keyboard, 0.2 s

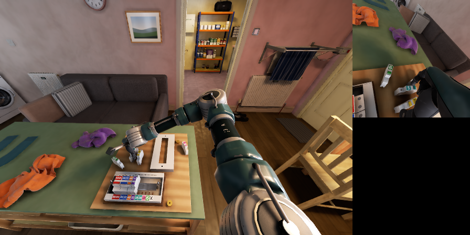R -247 549 380, -5 100 -4, -66 0 75, 39, tips 15 9 125, 15 84 125, 7 44 74, -10 40 66, -22 39 59. Base. Camera 1488, 0 63 78, 100 0 0

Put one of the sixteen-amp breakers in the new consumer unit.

> a4 f1 w13 e14
